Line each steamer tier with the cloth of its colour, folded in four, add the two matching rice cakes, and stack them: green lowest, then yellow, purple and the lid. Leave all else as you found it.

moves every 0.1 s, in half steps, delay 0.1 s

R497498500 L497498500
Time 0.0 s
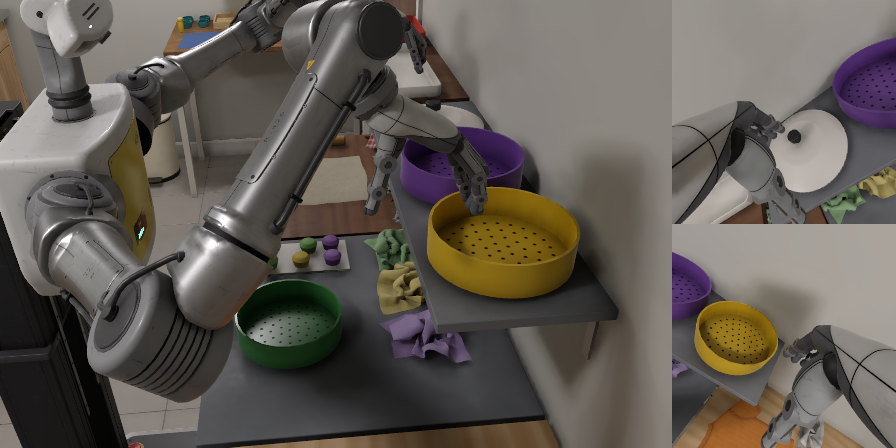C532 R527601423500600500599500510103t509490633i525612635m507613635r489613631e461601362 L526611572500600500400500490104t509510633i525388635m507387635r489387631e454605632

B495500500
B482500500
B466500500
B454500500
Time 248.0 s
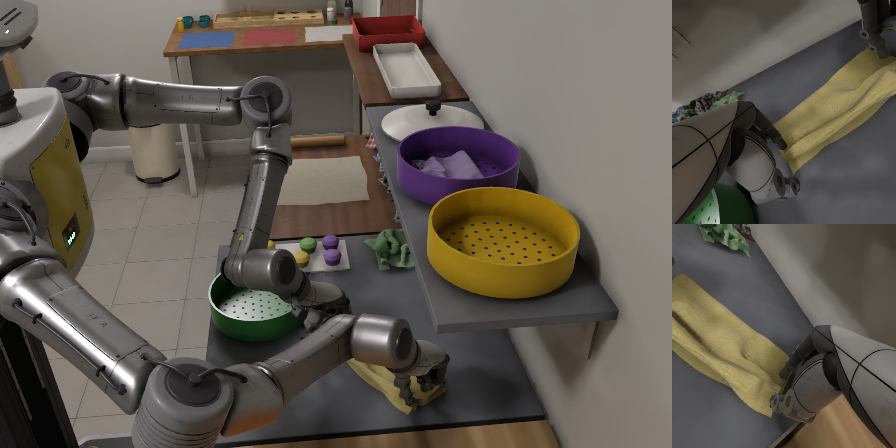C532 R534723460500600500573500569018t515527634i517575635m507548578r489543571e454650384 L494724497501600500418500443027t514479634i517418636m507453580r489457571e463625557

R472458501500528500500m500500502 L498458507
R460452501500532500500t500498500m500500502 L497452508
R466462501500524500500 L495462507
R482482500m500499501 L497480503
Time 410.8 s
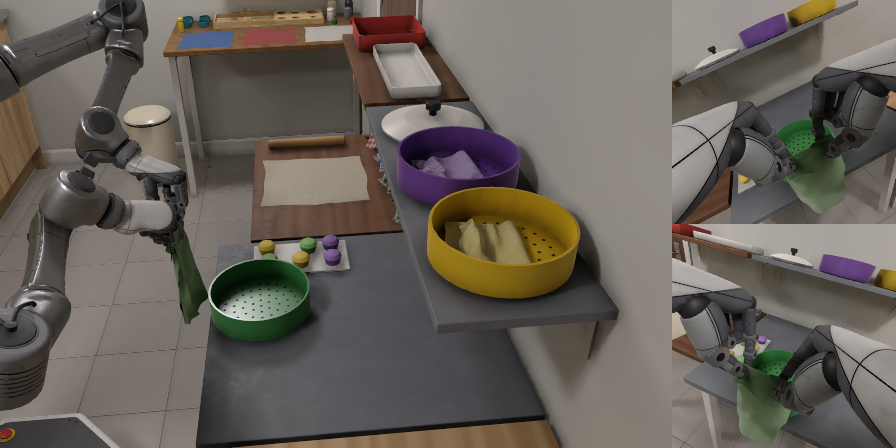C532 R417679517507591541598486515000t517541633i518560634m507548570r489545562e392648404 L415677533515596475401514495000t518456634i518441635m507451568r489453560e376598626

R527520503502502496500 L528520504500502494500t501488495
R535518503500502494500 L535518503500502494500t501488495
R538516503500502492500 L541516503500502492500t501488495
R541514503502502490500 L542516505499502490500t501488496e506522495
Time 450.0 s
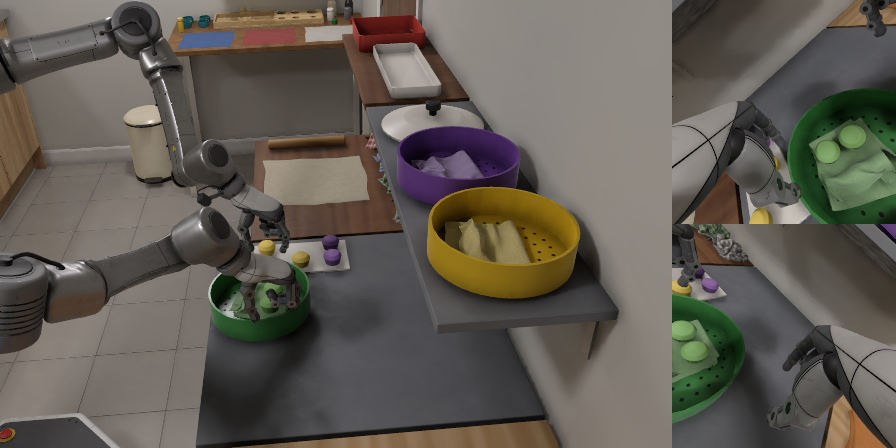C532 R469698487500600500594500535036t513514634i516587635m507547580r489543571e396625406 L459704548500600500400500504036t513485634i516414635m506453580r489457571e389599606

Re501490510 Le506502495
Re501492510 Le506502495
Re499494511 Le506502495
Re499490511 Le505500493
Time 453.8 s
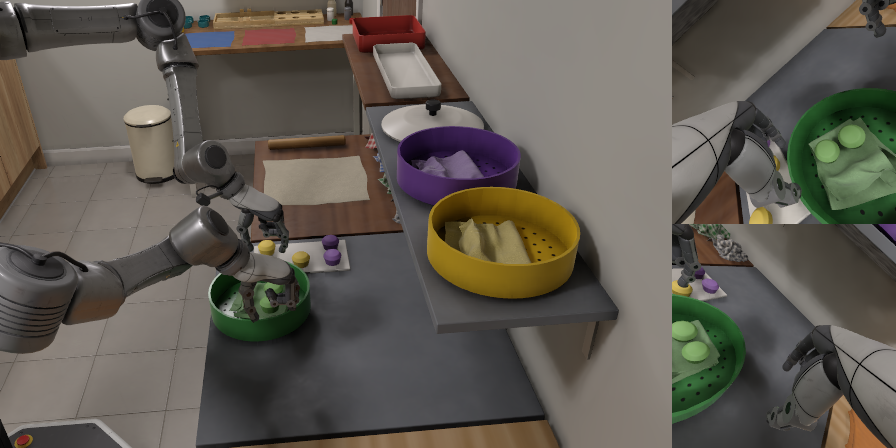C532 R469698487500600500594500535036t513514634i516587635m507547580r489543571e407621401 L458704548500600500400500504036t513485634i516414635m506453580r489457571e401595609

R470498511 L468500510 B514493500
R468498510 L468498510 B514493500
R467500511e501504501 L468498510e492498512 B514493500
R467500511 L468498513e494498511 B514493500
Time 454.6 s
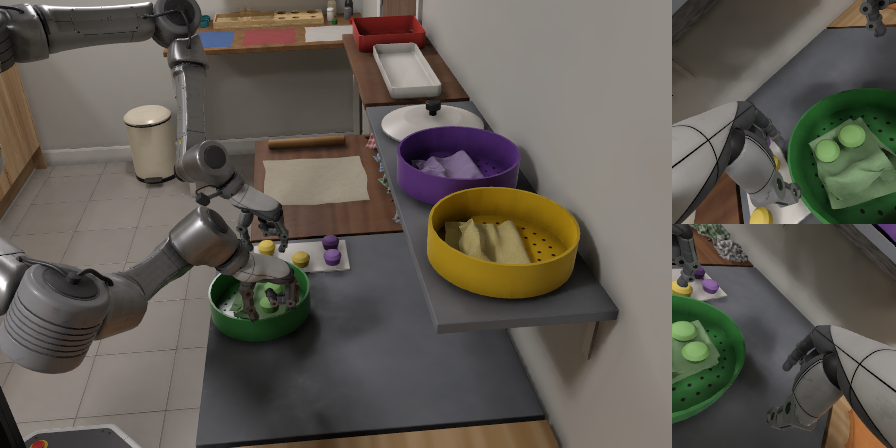C532 R468698488501600500594500535036t513514634i516587635m507547580r489543571e418623396 L458704548500600500400500504036t513485634i516414635m506453580r489457571e409596613

R465500512 L464500511 B516492500
R463498512 L463498512e489498515 B516492500
R464498514 L464498514e489496515 B516492500
R465498512 L465498512e488498516 B516492500
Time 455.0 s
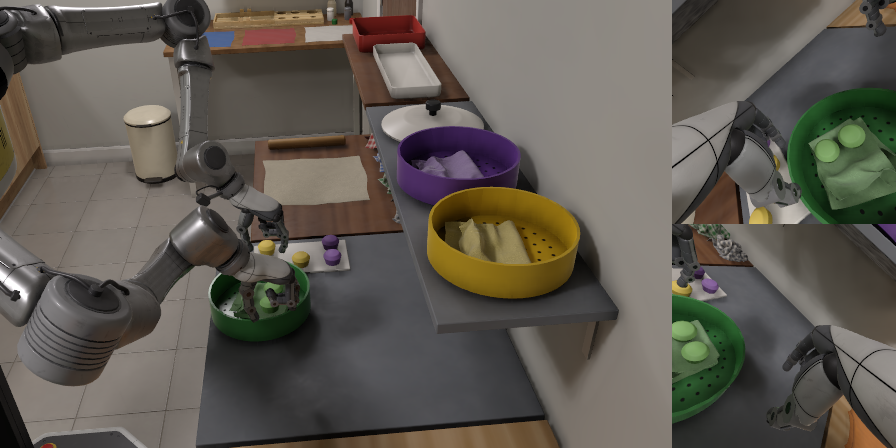C532 R468698487501600500594500535036t513514634i516587635m507547580r489543571e424626394 L458704548500600500400500504036t513485634i516414635m506453580r489457571e413596614

R465500512 L465498512e486502518 B516492500
R464500514 L465500512e488506514 B516492500
R463498512 L463500512e487506515 B516492500
R464498511 L463498512e488500514 B516492500
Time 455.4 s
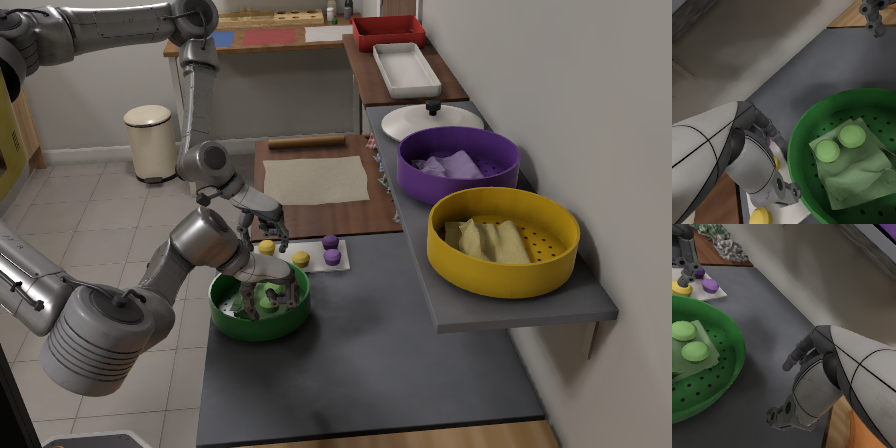C532 R469698488501600500593500535036t513514634i516587635m507547580r489543571e431629392 L458704548500600500400500504036t513485634i516414635m506453580r489457571e417596615

R464500511 L464498511e487504515 B516492501
R464498511 L466498510e487504515 B516492501
R464498514 L465500512e485504516 B516492500
R465498512 L464498511e485500516 B516492499
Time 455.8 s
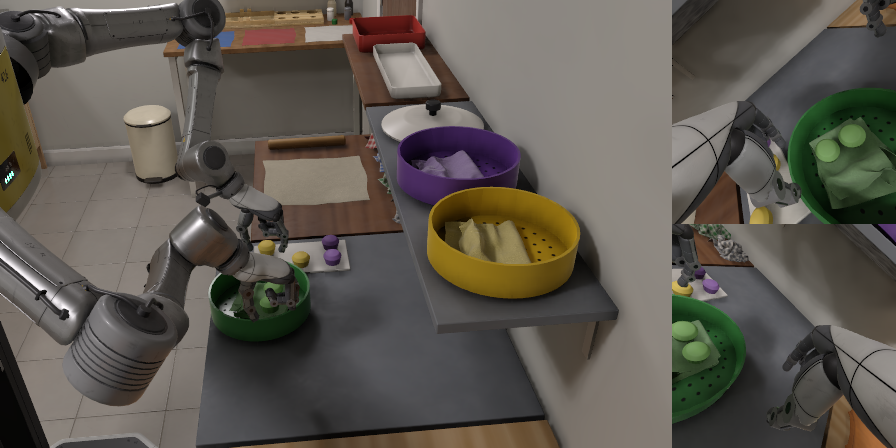C532 R468698488501600500593500536036t513514634i516587635m507547580r489543571e437631391 L458704548500600500400500504036t513485634i516414635m506453580r489457571e420597616

R467500511 L465500512e485506513 B516492500
R466500510 L467498511e487504512 B516493500
R466500510 L467500511e485506513 B515493500
R465498512 L467498511e484504515 B515493500
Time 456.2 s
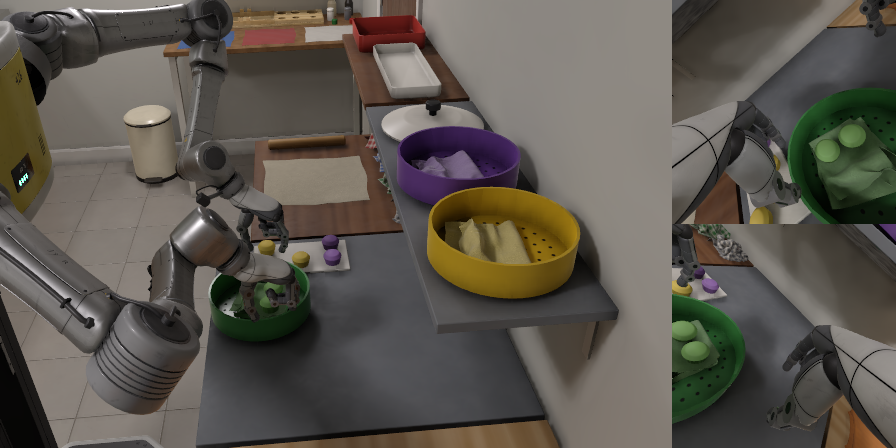C532 R469698487500600500594500535036t513514634i516587635m507547580r489543571e444634390 L458704548500600500400500504036t513485634i516414635m506453580r489457571e424598617

R467498511 L467498511e484504515 B515493500
R468498510 L468498510e487502512 B514493500
R471498510 L468500510e487502512 B514493500
R471498510 L470498508e488500511 B513493500
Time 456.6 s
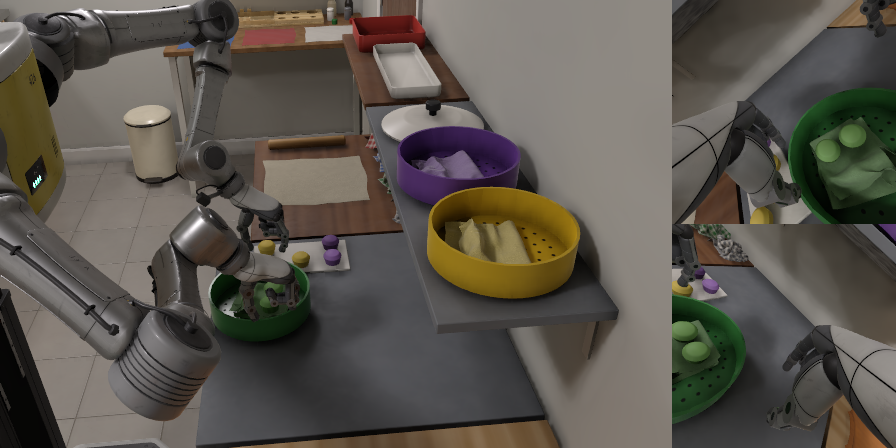C532 R468698488500600500593500536036t513514634i516587635m507547580r489543571e450637390 L458704548500600500400500504036t513485634i516414635m506453580r489457571e427599618

R470500508 L470498508 B513493500
R470500508e501508513 L473500509 B513494500
R473498509e502506511 L473500509 B513494500
R475498509e501508510 L474498507 B512494500
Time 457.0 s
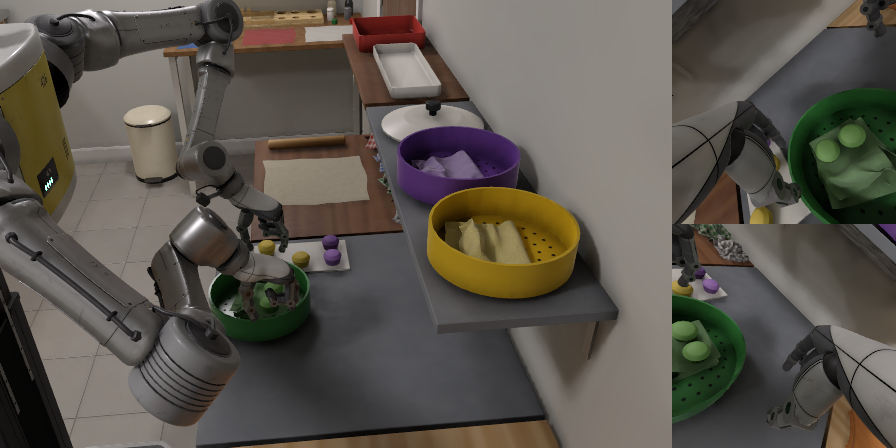C532 R468698488500600500593500536036t513514634i516587635m507547580r489543571e455640390 L458704548500600500400500504036t513485634i516414635m506453580r489457571e429599619

R474500507e499510511 L474498507 B511494500
R474498507 L476498506 B510495500
R476498506 L477498507 B510495500
R478498506 L478498506 B509495500
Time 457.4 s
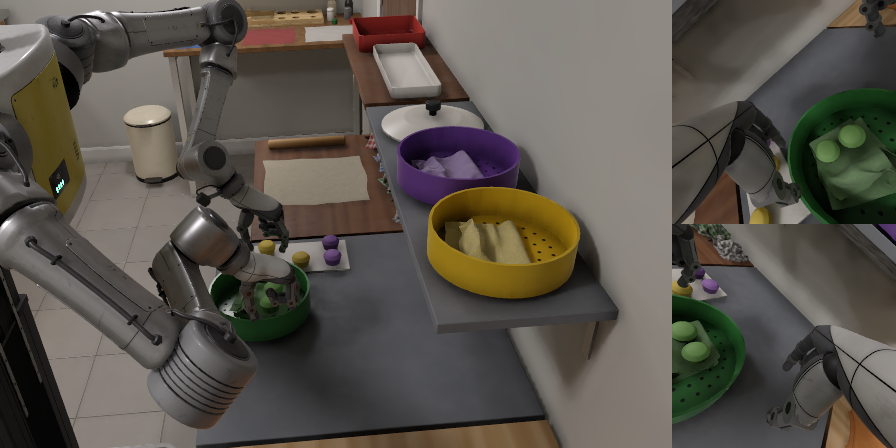C532 R468698488500600500593500536036t513514634i516587635m507547580r489543571e460642391 L458704548500600500400500504036t513485634i516414635m506453580r489457571e431600619

R481500506 L480500505 B509496500
R483500505 L481500503 B508496500
R483498505 L481498506 B508496500
R484498503 L483498505 B507496500
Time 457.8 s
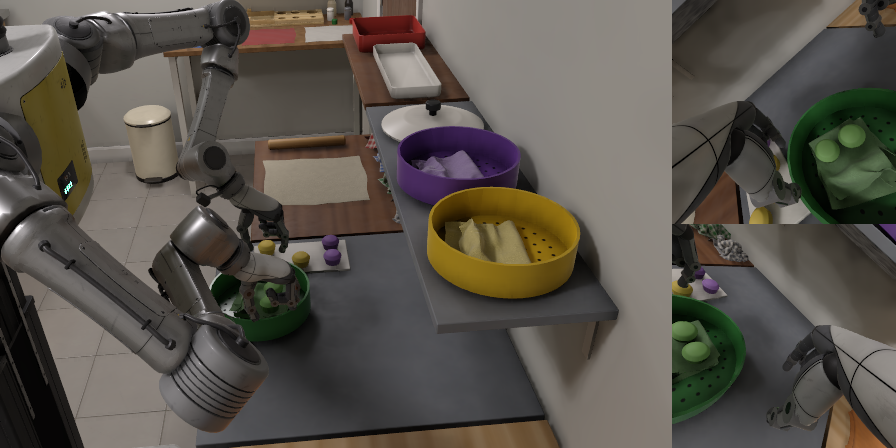C532 R469698488500600500593500536036t513514634i516587635m507547580r489543571e463644392 L458704548500600500400500504036t513485634i516414635m506453580r489457571e433601619

R483498502 L484498503 B507497500
R486500502 L487498501 B506497500
R487500504 L489498502e499500499 B505498500
R489498502 L490498501e503494500 B504498500
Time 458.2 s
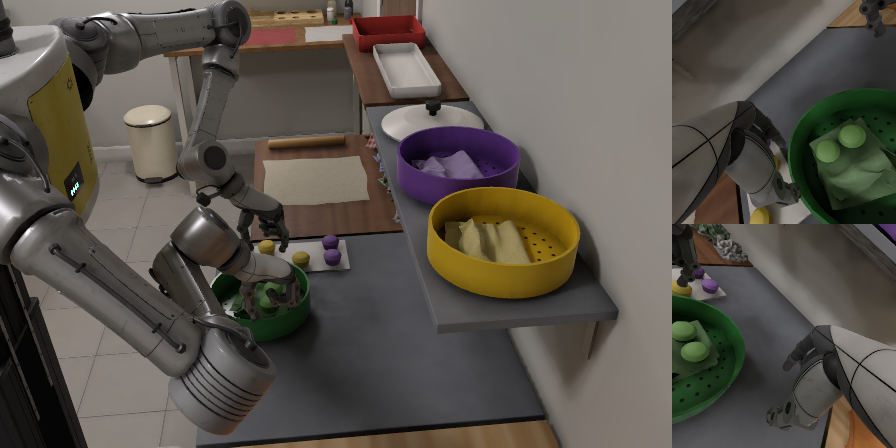C532 R469698487500600500594500535036t513514634i516587635m507547580r489543571e466646392 L458704548500600500400500504036t513485634i516414635m506453580r489457571e433601620

R490498501 L490498501 B503498500
R492498500 L490500501 B503498501
R493498498
L496498498 B502500500
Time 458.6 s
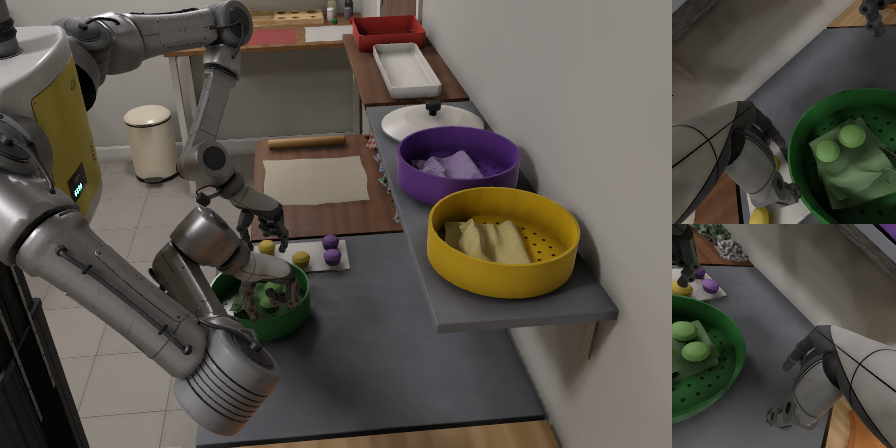C532 R469698488500600500593500536036t513514634i516587635m507547580r489543571e467647393 L458704548500600500400500504036t513485634i516414635m506453580r489457571e434601619

R497500500 L497498500
hold
hold
hold
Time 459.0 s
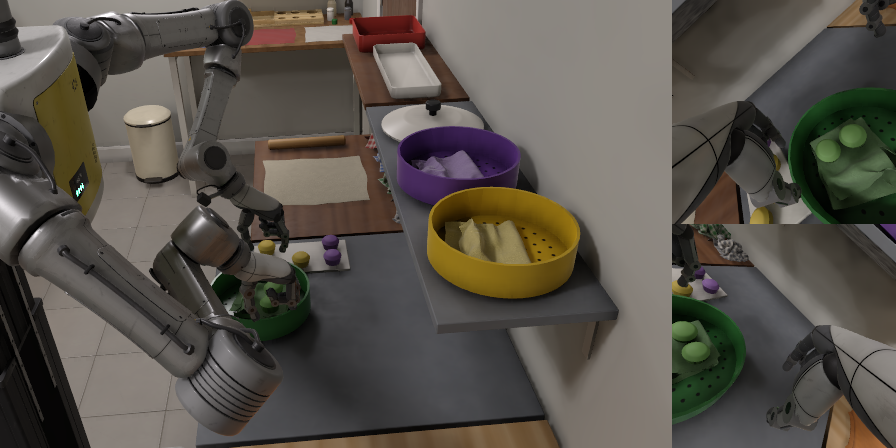C532 R469698488500600500593500536036t513514634i516587635m507547580r489543571e467647393 L458704549500600500400500504036t513485634i516414635m506453580r489457571e435601620

Li500499500
Lt499503501i501495501m500500504
Lt498510502i503488502m499495524
Lt497518501i505480501m499477545
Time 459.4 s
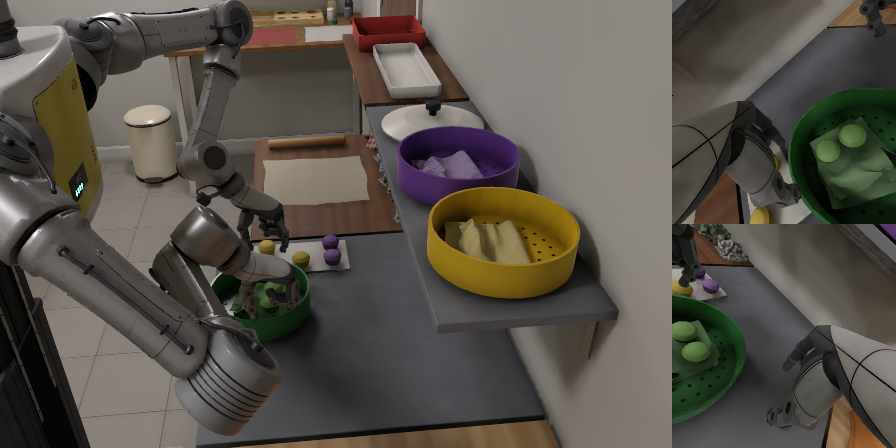C532 R469698488500600500593500536036t513514634i516587635m507547580r489543571e467647393 L458704548500600500400500504039t512487634i517410636m506453583r489457571e435601620

Lt497520498i506480499m500443548
Lt498515497i503488498m501445530
Li504495499m501459510
Lm501481500
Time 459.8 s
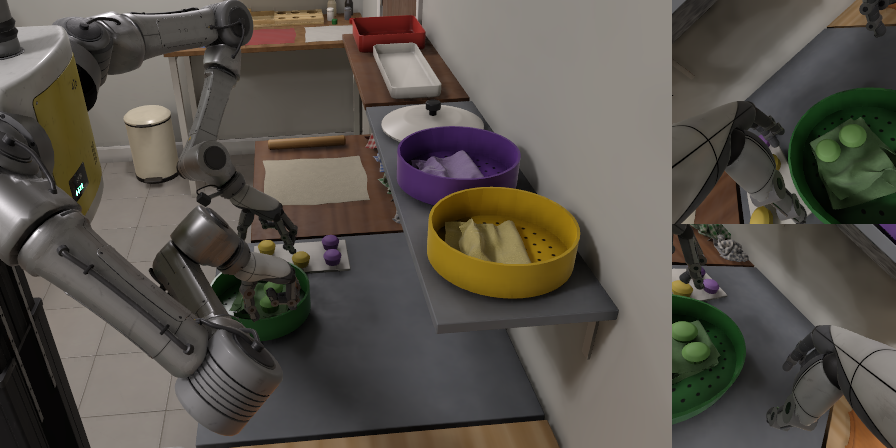C532 R469698488500600500593500536036t513514634i516587635m507547580r489543571e467647393 L458704548500600500400500504097t509508633i523389635m506400635r489457571e435601620

Lt500501500
hold
Lm500499500
Rt500497500i501504501m500500504
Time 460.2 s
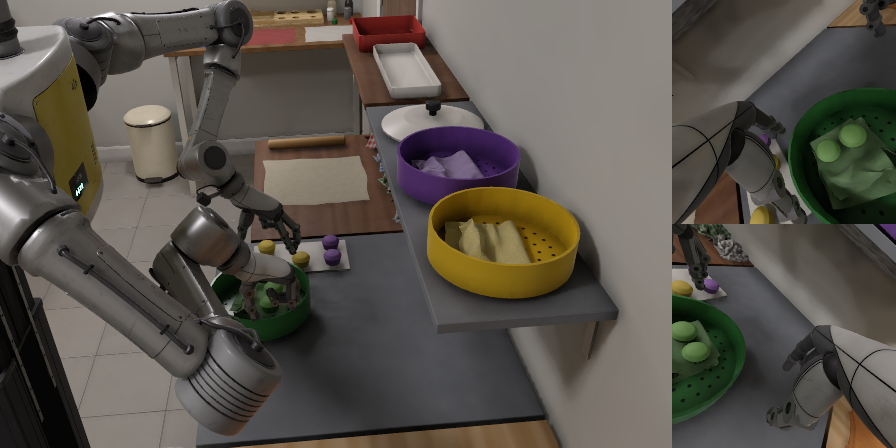C532 R469698488500600500593500536036t513514634i516587635m507547580r489543571e467647393 L458704548500600500400500504104t509511633i525389635m507387635r489457571e435601620

Rt498490501i503511502m499506524
Rt497482501i506520501m499530547
Rt497480499i506519499m500557548
Rt498486498i506513498m500554530
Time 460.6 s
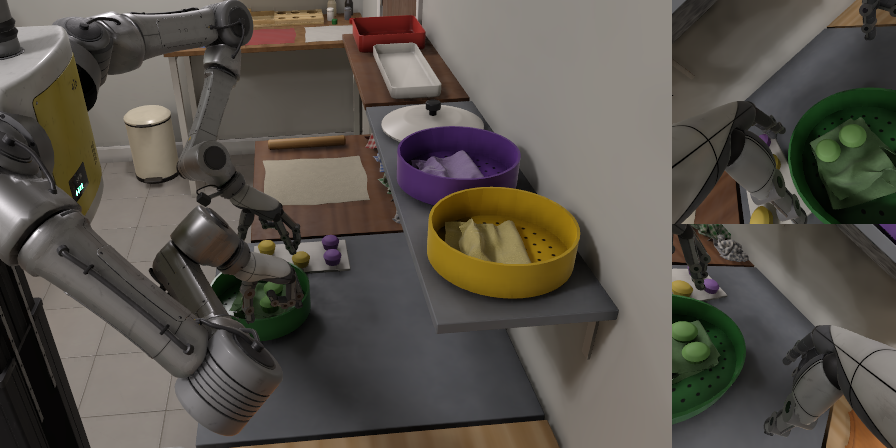C532 R469698488500600500593500536066t510500635i520604637m505561617r489543571e467647393 L458704548500600500400500504104t509510633i525389635m507387635r489457571e435601620

Rt499493498m502539508
Rm501517500
hold
R498498504t501503501i501500500m500497500 L497498503t501496501i501500500m500502500
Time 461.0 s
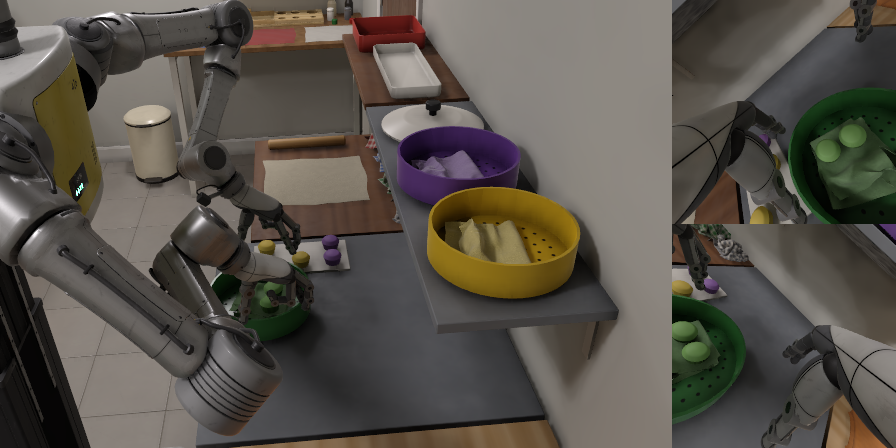C532 R469698488500600500593500536103t509490633i525611635m507611635r489543571e467647393 L458704548500600500400500504104t509510633i525389635m507387635r489457571e435601620

R504500540500496500500t501505501i501496500 L489494529500504500500t501494501i500503500m500506500e453488529
R509500578500494500500t501507501i500495500m500493500 L479490557500510500500t501493500i500505500m500507500e408476553
R511498598500492500500i500493499m500495500 L474488575500512500500i500506499m500506500e384472556
R509498600500492500500t501505500i500496498m500494500 L474490575499512499500t501496500i500504498m500506500e387470545
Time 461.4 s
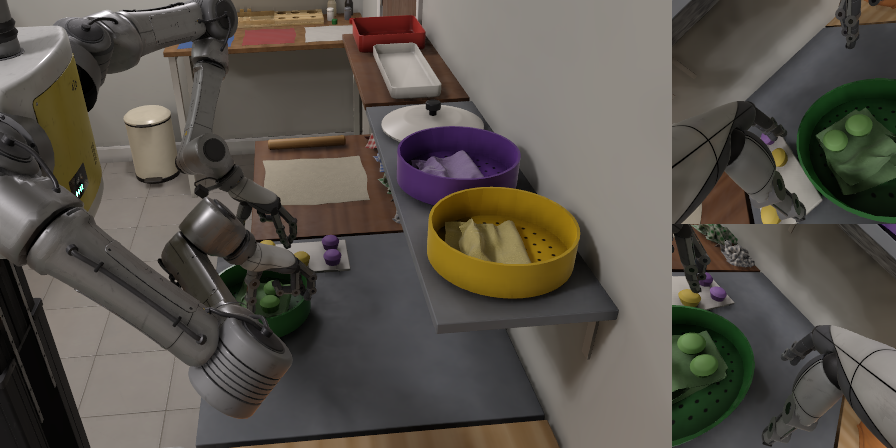C532 R470698498500600499592500538092t510496634i525604637m507606635r489543571e469648401 L456703556500600500400500508092t510503634i525397637m507393635r489457571e425599625

R509498594501492499500t501506500m500492500 L478492568499512499500t501494500m500508500e398470533
R508502590503492500500t501509500i500496499 L481494560500512500500t501492500i500504499m500510500e415468525
R508502587503492500500t502510500i500493500m500493500 L483494553500512500500t502490500i500507500m500511500e434466516
R508500587503492500500t502510500i500490500m500492500 L485496549500512500500t502490500i500510500m500511500
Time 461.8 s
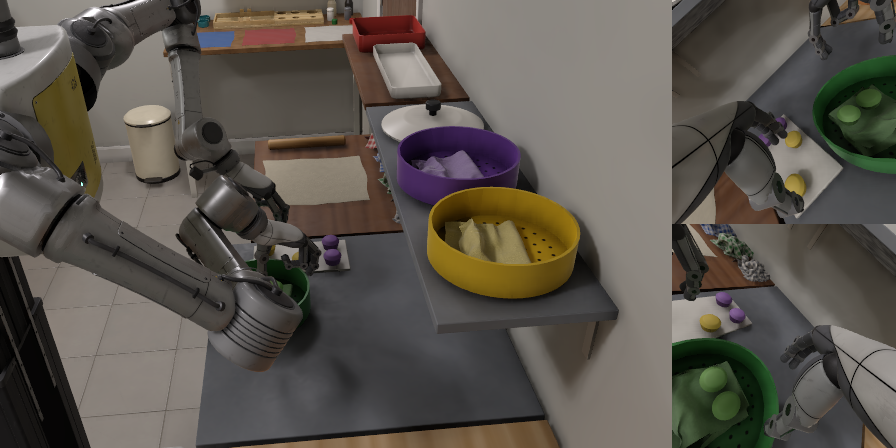C532 R472699519500600499590501544077t511504634i525599635m507598635r489543571e472648419 L452701571500600500401500517077t511496634i525401635m507403635r489457571e404592633

R507504591501492499500t501508500i500494500m500495500 L488500549500510500500t501495500i500505500m500505500
R505508592t500503500i500495500m500495500e493494585 L488504546500508500500t501495500i500505500m500504500
R504510594501496499500t500498500i500499500m501500500e489492586 L486506545500508500500t500498500i500501500m500501500
R504512594t500502500i500497500m500497500r500500499e483492586 L489508542500508500500t500496500i500503500m500502500r500500498
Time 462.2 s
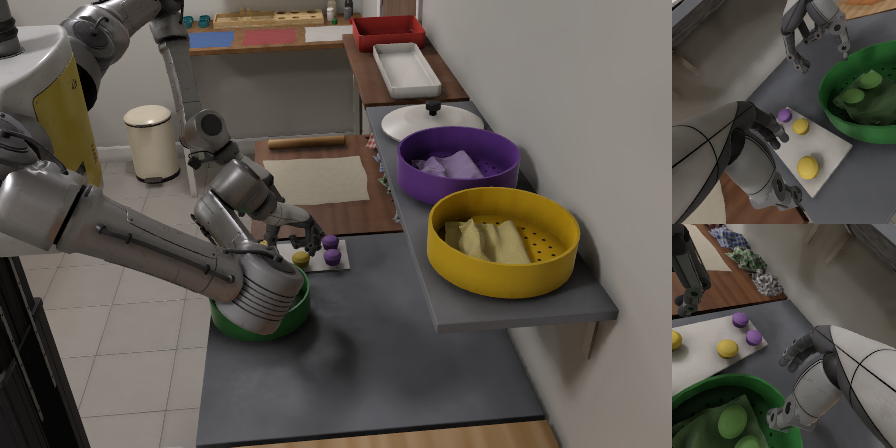C532 R474700538500600499588501548061t512513634i525590635m507591635r489543571e472647437 L449702581500600500403500524061t512488634i525409635m507411635r489457571e394587635

R504516588503496500500t500500499i500499500m500499500r500500501e477494582 L490510539500508500500t500498500m500501500r500500501
R503518581t500501500r500500501e483482577 L491510532500508500500t500497500m500502500r500499500
R502518565503496497500t500504500i500497500m500497500r500500499e491470568 L493506522500508500500t500500501i501501500m501500500r500500501
R502520552503496497500t500502500i500499500m500499500r500500499e496466558 L495504512500508500500
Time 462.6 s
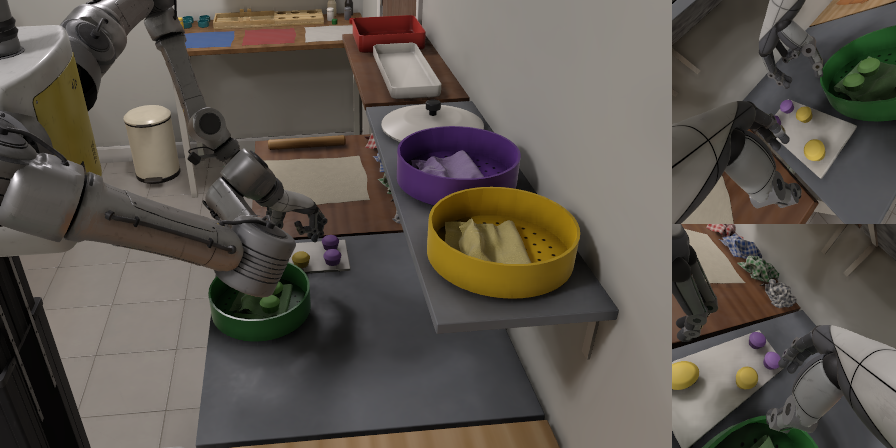C532 R475704557499600499587501550060t512513634i525589635m507589635r489543572e468644454 L447705589500600500405500530057t513485634i525411635m507413635r489456571e389585635

R501524537t500505500i500498500m500498500r500500498e496472547 L496500504t500501500i500501500m500499500
R500526524t500499500i501500500r500500501e490488533 L499498499
R501528516
R498530510
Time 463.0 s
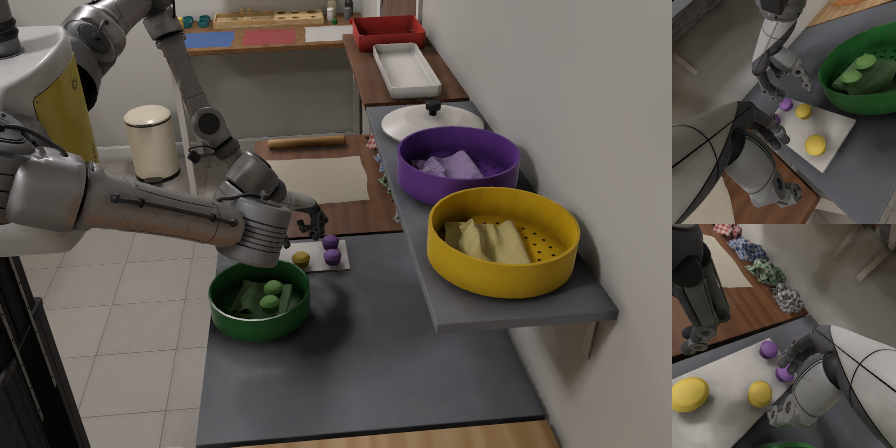C532 R476709565500600500586500551055t513516634i526587635m507587635r489543571e467639464 L447705591500600500406500533057t513486634i525412635m507412635r489457571e388585635

R498520504
hold
Ri499500500m500501500
hold
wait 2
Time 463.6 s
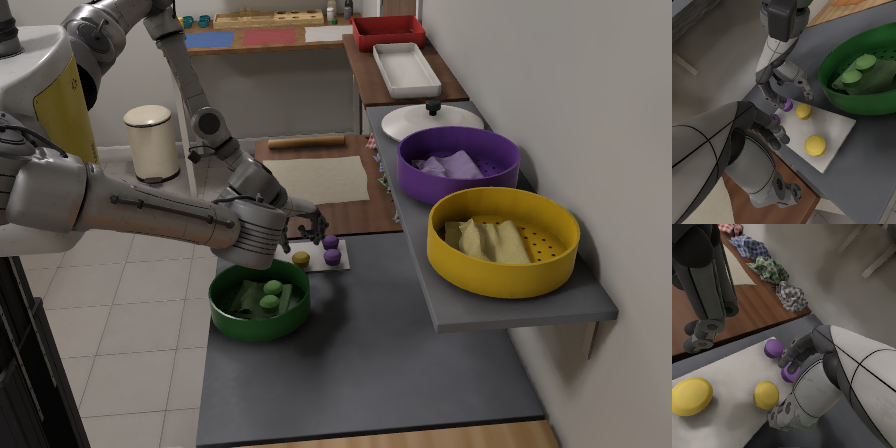C532 R476713566500600500586500551057t513514634i525587635m507588635r489543571e464641466 L447705591500600500406500533057t513486634i525412635m507412635r489457571e388585635

L499498496
R499496496 L499498493
hold
L500496494
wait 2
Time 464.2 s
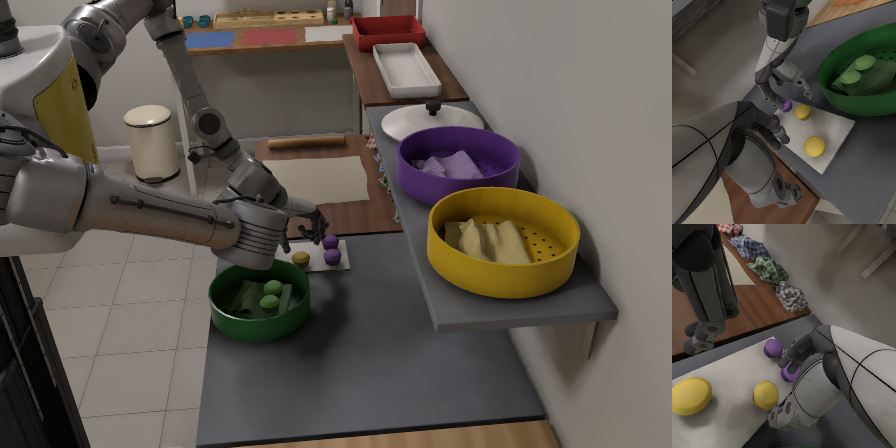C532 R476713566500600500586500551057t513514634i525587635m507588635r489543571e465641465 L447705590500600500406500533057t513486634i525412635m507412635r489457571e388585635

R499512499
R499526499
R499532499
R500530497
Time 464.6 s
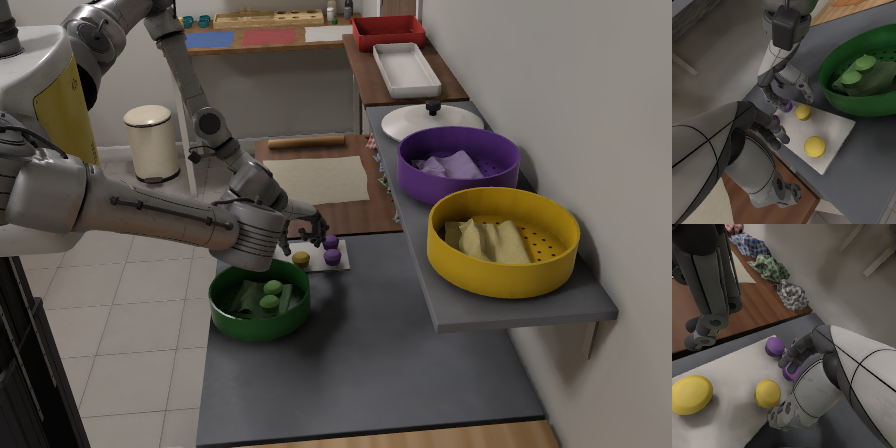C532 R476716566500600500586500551057t513514634i525587635m507588635r489543571e463642466 L447705590500600500406500533057t513486634i525412635m507412635r489457571e388585635

R500526497
R499522496e491504508
R497518497
R497514497
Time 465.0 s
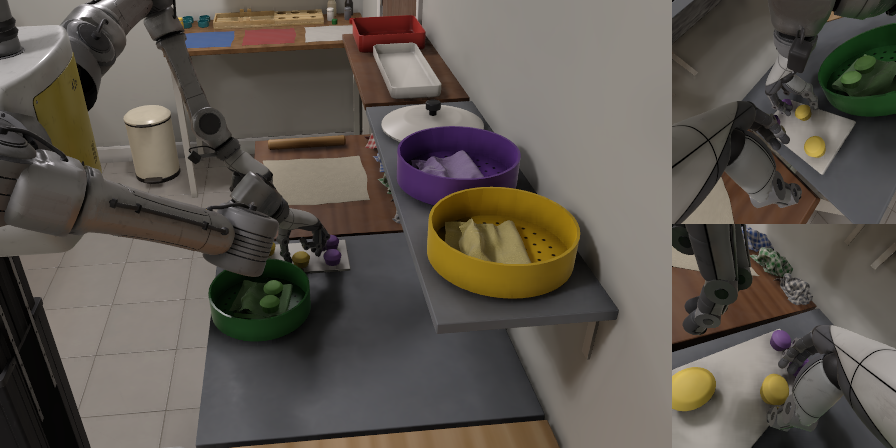C532 R476722566500600500586500551057t513514634i525587635m507588635r489543571e461645467 L447705590500600500406500533057t513486634i525412635m507412635r489457571e388585635

R499508499
hold
hold
R497498497
